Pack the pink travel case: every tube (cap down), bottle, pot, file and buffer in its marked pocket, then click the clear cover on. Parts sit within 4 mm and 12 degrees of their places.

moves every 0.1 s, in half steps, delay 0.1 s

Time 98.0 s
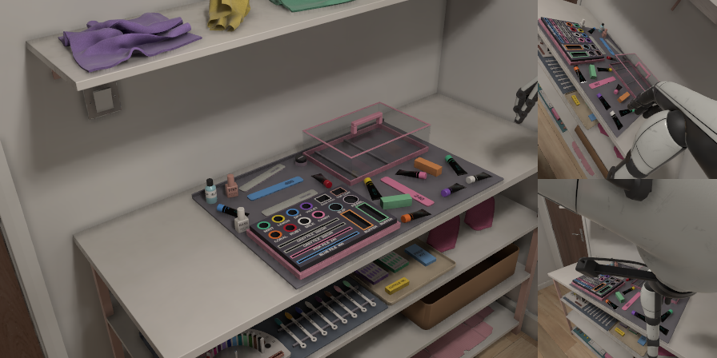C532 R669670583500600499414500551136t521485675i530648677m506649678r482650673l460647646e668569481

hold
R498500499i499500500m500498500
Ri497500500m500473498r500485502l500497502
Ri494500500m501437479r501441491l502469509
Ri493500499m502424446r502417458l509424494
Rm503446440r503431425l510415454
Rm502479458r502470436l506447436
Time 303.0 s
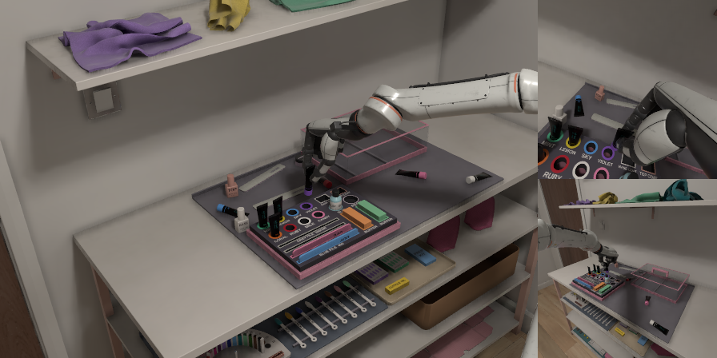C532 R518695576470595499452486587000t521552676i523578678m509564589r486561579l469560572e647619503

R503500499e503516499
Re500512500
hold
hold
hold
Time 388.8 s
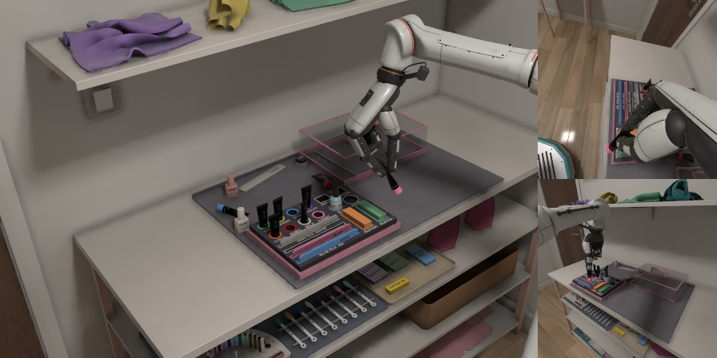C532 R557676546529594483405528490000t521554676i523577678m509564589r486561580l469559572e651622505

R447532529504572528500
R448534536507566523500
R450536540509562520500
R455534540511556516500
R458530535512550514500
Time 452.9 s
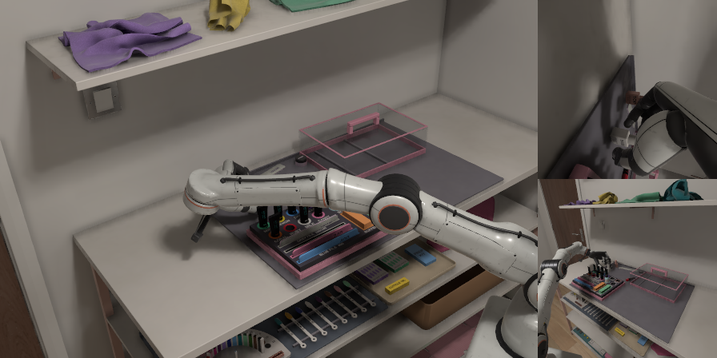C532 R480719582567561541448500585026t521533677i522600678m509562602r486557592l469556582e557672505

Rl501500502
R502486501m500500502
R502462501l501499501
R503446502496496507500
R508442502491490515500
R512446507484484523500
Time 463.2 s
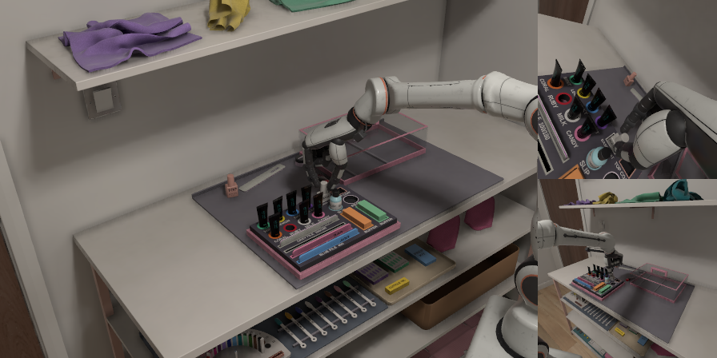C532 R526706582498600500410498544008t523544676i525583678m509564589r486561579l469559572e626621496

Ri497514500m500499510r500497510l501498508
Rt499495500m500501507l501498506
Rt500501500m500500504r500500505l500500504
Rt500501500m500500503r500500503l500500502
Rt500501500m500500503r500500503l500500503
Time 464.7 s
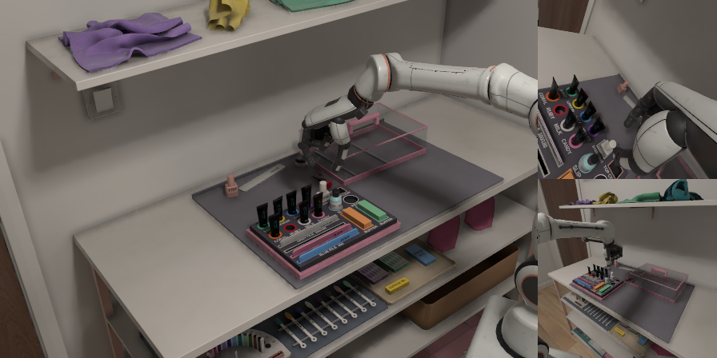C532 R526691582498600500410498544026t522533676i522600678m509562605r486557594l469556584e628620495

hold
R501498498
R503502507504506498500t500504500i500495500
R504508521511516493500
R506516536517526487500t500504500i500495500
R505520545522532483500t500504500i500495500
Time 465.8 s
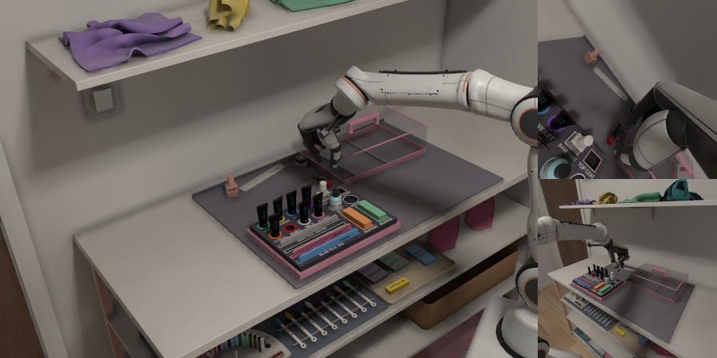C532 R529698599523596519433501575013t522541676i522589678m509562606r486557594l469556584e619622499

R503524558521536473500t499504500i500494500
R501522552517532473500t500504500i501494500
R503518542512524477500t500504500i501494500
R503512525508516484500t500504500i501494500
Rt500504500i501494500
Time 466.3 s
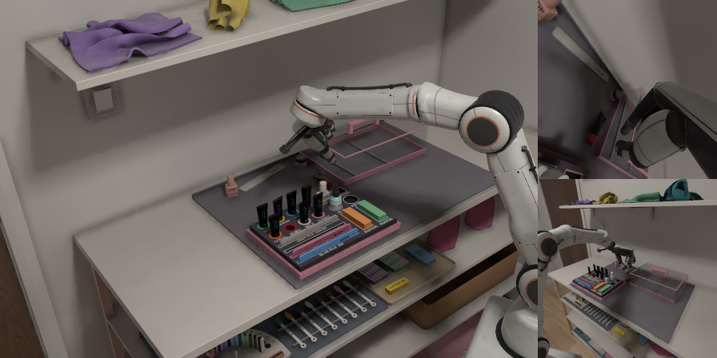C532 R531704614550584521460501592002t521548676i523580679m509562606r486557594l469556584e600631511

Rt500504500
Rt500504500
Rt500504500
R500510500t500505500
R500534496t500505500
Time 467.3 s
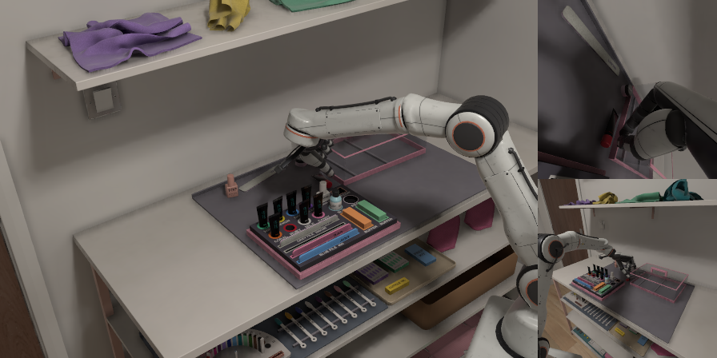C532 R531716614553582521463500593000t521556677i523574679m509562604r486557593l470556584e595634514

R478508489i501496499m500500497r500500497l500500497
R467504485t502507498i501493498r500500497
R464504483t502509497i501490497m500500496r499501496l500501497
R467502485t503510497i502490496m500500496r499500496l501501497
R472498485i502489496m500500496r500501496l501501497
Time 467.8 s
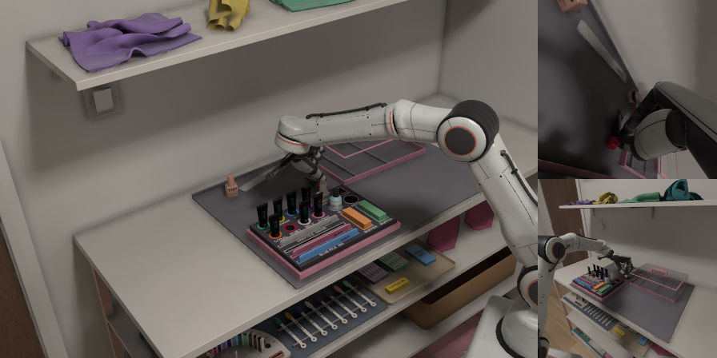C532 R525719611553582521463500593000t520557676i523573678m509562600r486558588l470556580e591637514

R478484489t502512496i502487495m500500496r500501496l501501497
R491462495t502512496m500500496r500501496l500501497
R501442498t502511496i502489496m500500496r500501496l500501497
R504438500t502512496i502487495m500501496l500501497
R503452499m500501497r499502498
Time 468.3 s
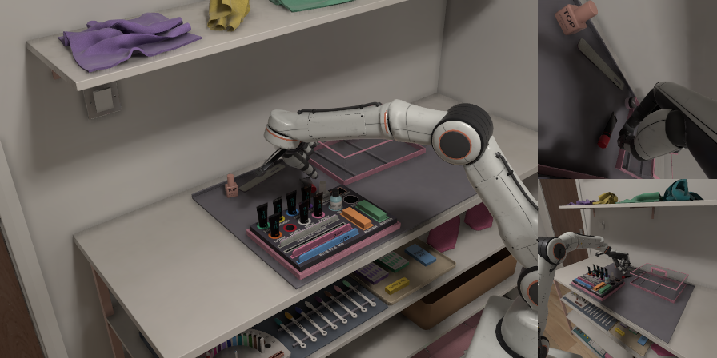C532 R520712609553582521463500593000t521558676i524573678m509562593r486559582l469558575e589638513

R503474499m500501498r499502498
hold
hold
Rt501506498i501493498m500501497r500501497l500501498
Rt501502499i501497499m500500499r500501500l500500499
R492498505499496506500i501497499m500499503r500499503l501499502
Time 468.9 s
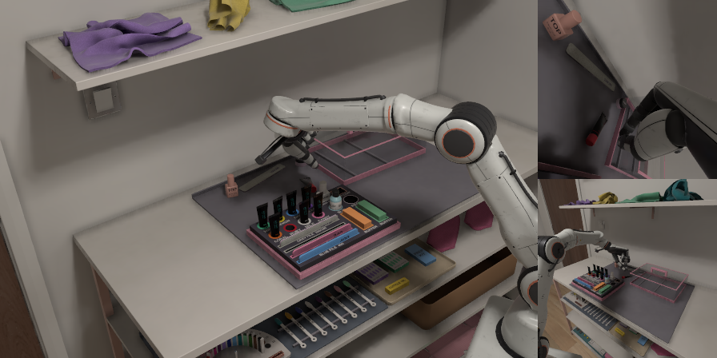C532 R520705609553582521463500593000t521558676i523574678m509564589r486561579l469560572e590637513

R469498516492486516500t501502499m500498506r500498505l501498505
R446498528485478528500m500499506r500498504
R428498538480472537500m500500504r500499503l501499503
R419496542477468542500
R419496545474468543500i500498499m500500502
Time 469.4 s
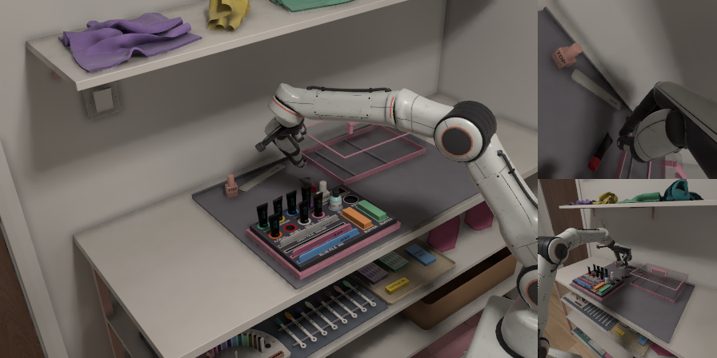C532 R508706614535592519449502586000t521556676i524574678m509563595r486559584l469558576e591638517

R424496545474468543500r500500501l500500501
R434496540478472536500
R450496533481480528500
R471496517489488519500l501500500
R490498508
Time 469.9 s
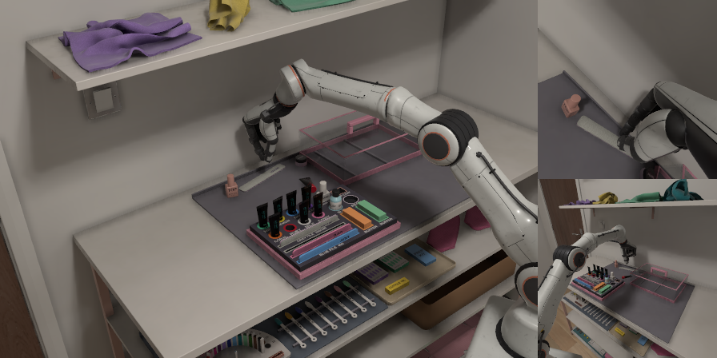C532 R487707623504600502428502570000t521556676i524574678m509563597r486559586l469557578e587650532

hold
hold
R503526499
R504552498
R504562498
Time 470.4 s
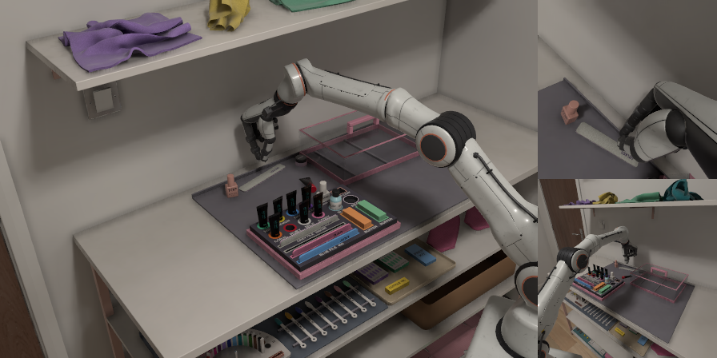C532 R486708624500600500427500568000t521556676i524574678m509563597r486559586l469557578e587651533

R504548498
R505534496
R504522489
R507510476t501502499
R511504467
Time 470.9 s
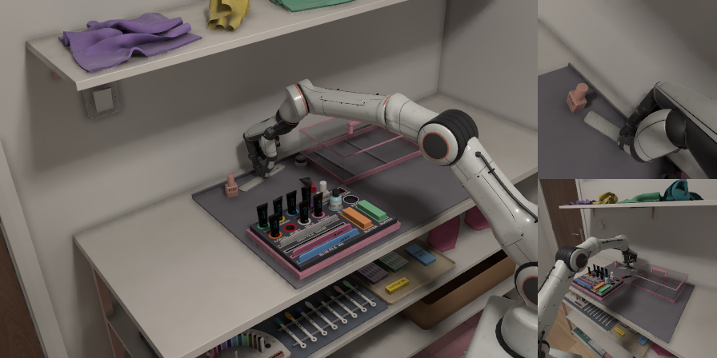C532 R486721623500600500427500568000t521556676i524574678m509563597r486559586l469557578e588649532

R512504461
R512502461
R511498462
R510490468
R506468483
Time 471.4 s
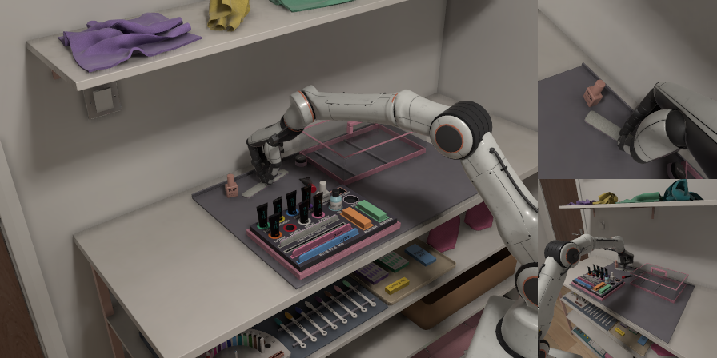C532 R489721614499600501427499568000t521556676i524574678m509563597r486559586l469557578e592642525

R504446498498500499500
R502440501
R502446501
R500466500
hold
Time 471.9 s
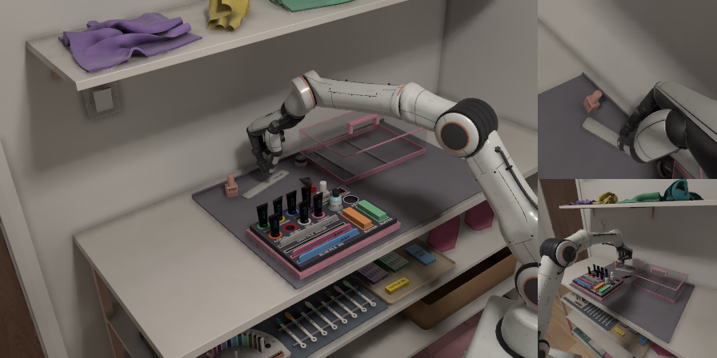C532 R490709612500600500427500568000t521556676i524574678m509563597r486559586l469557578e594640524

hold
hold
R517496499502486501500
R533498496502470501500t501496501i500504501m500499502r500499502l501499502
R544498496500460500500t500484501i498517501m500499506r500498504l500499502
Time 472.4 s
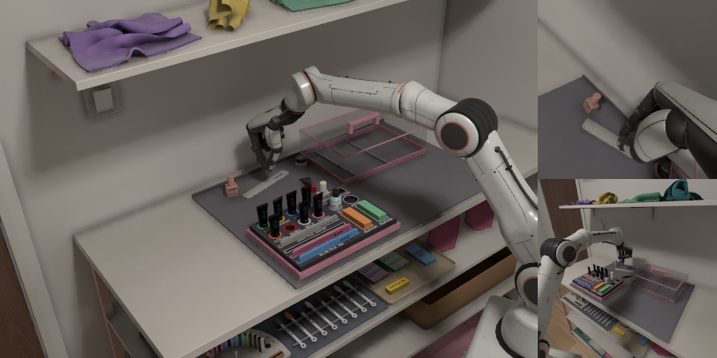C532 R491708612500600500424500565000t521556676i524574678m509563597r486559586l469557578e595639524

R551498493499452502500t500477500i498525500m499500508r500497505l500501504
R555498494499450502500t500481500i498521499m500500503r500498504l500500504
R557496495499448502500t500490500m500500503r500500503
R552498494498448503500r500501502
R552498494498450503500r500501502l501499501
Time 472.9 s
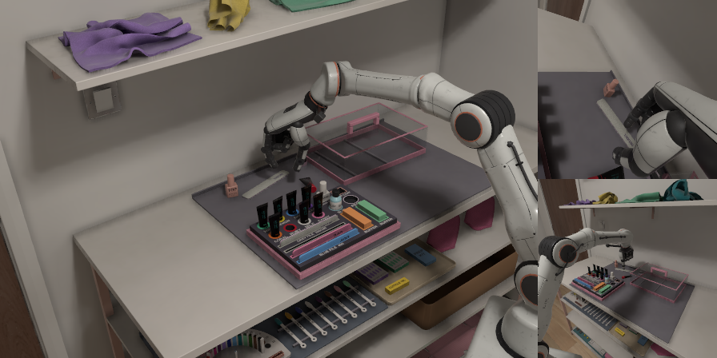C532 R504708611499600502404499527026t521533676i522600678m509562604r486556592l469556583e603636526

R554498495497450501500t500501500l501499501
R550498495497452501500t500501500
R540500496496464500500l500500501
R525500497497476498500
R515498498498486499500
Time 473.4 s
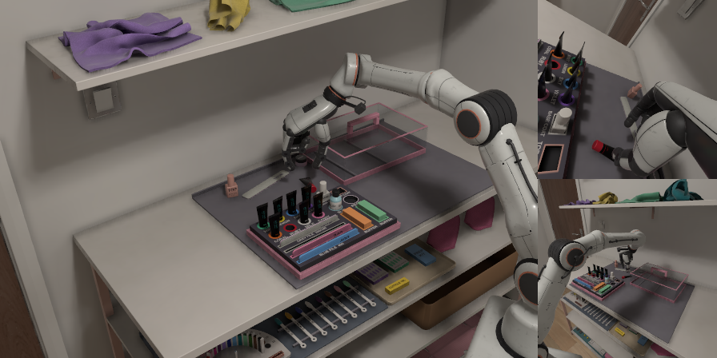C532 R516708610496600501401496484027t521533676i522601678m509562605r486557594l470555584e605639533

hold
hold
hold
R511520490
R521540485498498499500
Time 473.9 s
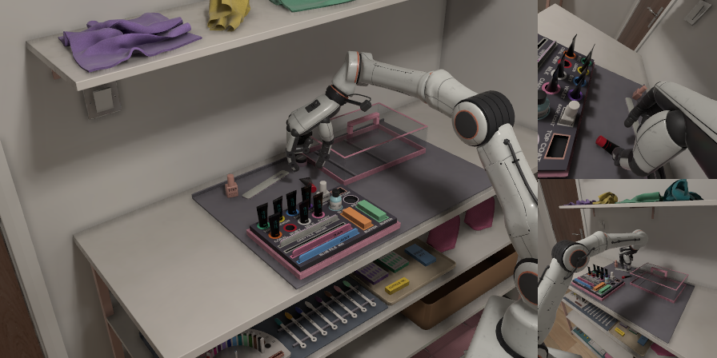C532 R518708609497600500403497478027t521533676i522601678m509562605r486557594l470556585e605640534

R520550486
R512546491
R506540494
R502530497
R501516498
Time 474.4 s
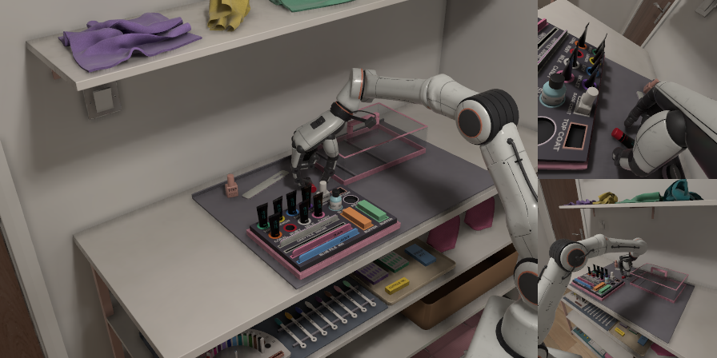C532 R521720607497600499403497477027t521533676i522601678m509562605r486557594l470556585e607639533

hold
hold
Rt500502500i499499500
Rt500504500i499497500
Ri500497500
Rt500504500i500496500
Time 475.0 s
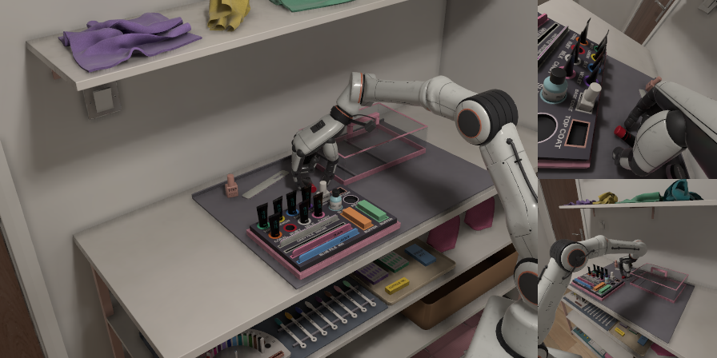C532 R521722607498600499403497477024t521535676i521599678m509562605r486557594l470556585e606639533

Rt500504500i500496500
Rt500504500i500496500
Rt500504500i500496500
Rt500504500i500496500
Rt500504500i500496500
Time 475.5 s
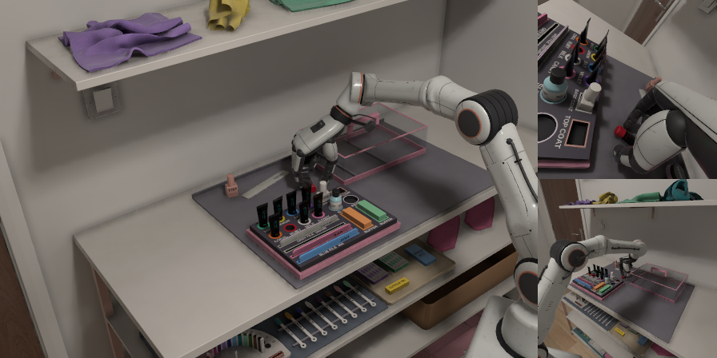C532 R521722607498600499403497477018t521538677i521594678m509562605r486557594l470556585e606639534

Rt500505500i500496500
Rt500505500i500496500
Rt500505500i500496500
Rt500505500i500495500
Rt500506500i500495500
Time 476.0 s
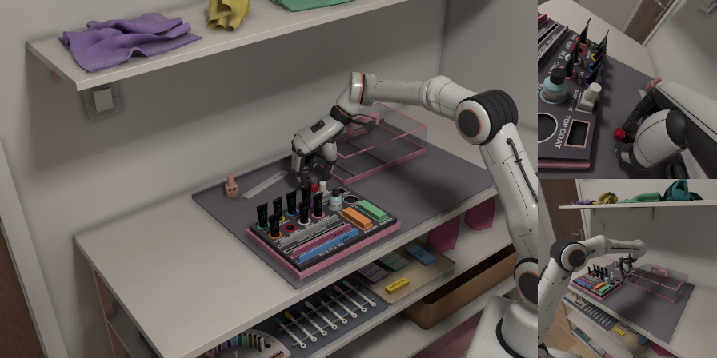C532 R521722607498600499403497477010t521543677i522588678m509562605r486557594l470556585e606639534

Rt500506500i501495500
Rt500506499i501495500
Rt500506498i501495498m500500499l500500499
Rt501513496i502488496m500500496r500501496l501500497
Rt502520494i503481493m500499495r500500496l501501496
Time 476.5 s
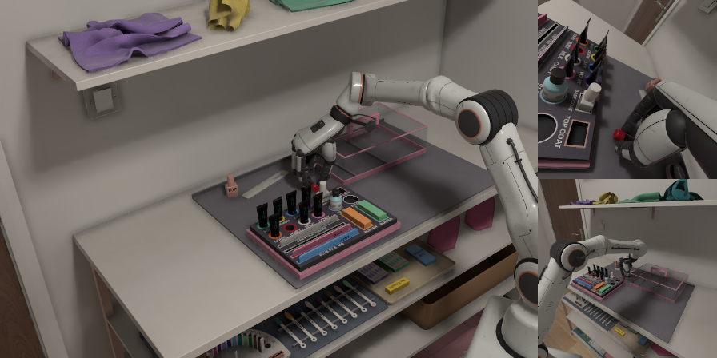C532 R521722607497600499403497477005t521547677i523584678m509562605r486557594l470556584e606639533

Rt502521493i503480493m500500495r500500496l501501496
Rt502521493i503480493m500500495r500500496l501501496
Rm500500495r500500496
Rm500500496r500501496l500501497
Rm500500496r500501496l500501497
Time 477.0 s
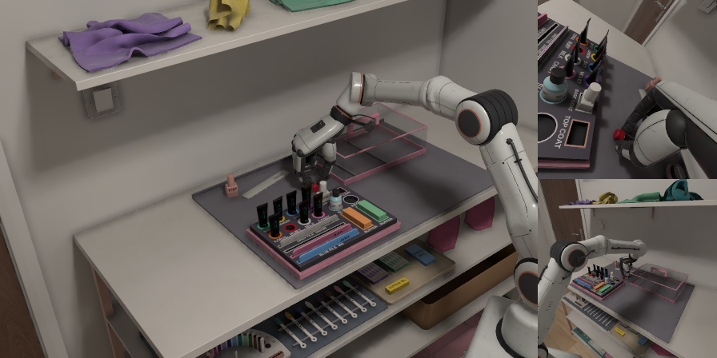C532 R521722607497600499403497477003t522548677i523583678m509562597r486557587l470557578e606639534

Rm500500496r499501496l500501497
R501496498m500500496r499501496l500501497
R501482498m500501496l500501497
R499462497502504501500
R490434489502526501500m500502498r500502498
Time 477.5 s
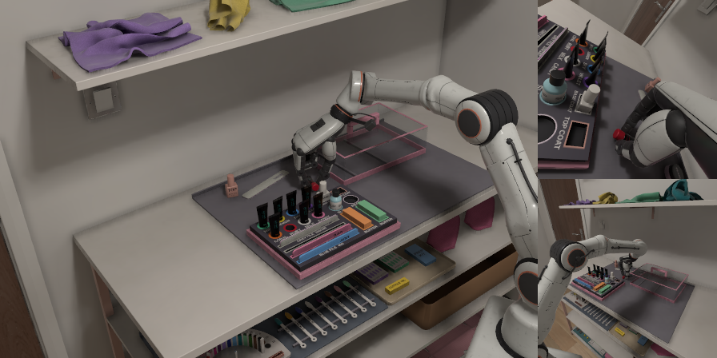C532 R521720607497600499403497477004t522548676i522583678m510563591r486558581l469559573e607639533

R481416481500548500500
R478412475500558500500
R478420475500560500500
R478426478502558501500
R484434481503556499500
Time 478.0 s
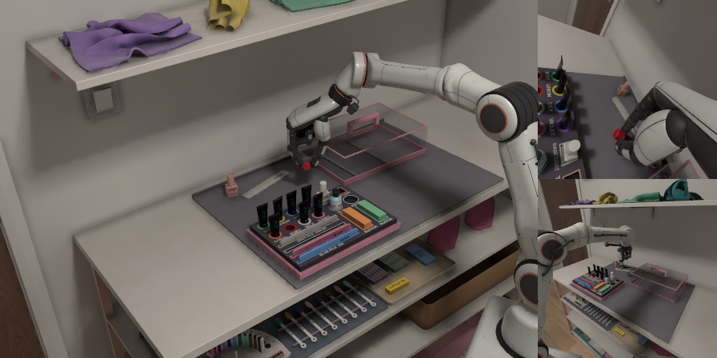C532 R516699602497600499403498524004t522548676i522583678m510564589r486560580l469559572e612629519

R487440483503554499500
R493448489503554499500
R503456495501556498500
R512466503501560498500
R524476510503564499500
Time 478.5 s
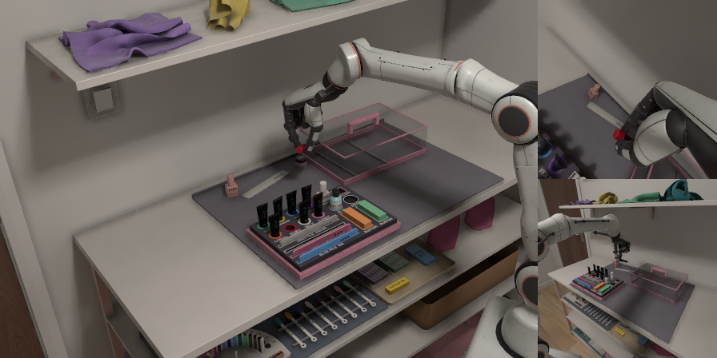C532 R515686600498600500428498570004t522548676i522583678m510564589r486560580l469559572e615624507

R536488517503566499500
R551502528501568498500
R562514537501572498500
R568520541500574496500
R571524541500572496500
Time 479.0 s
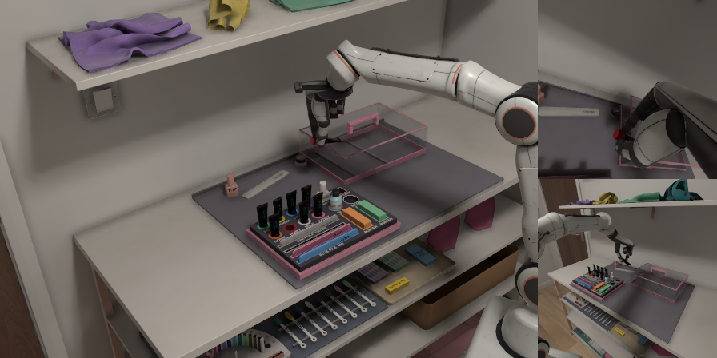C532 R527685607497600502485498599004t522548676i522583678m510564589r486560580l469559572e615624504

R572526543500572496500
R570526542500570496500
R565532539499566495500
R552538529499552495500
R530540516500530496500
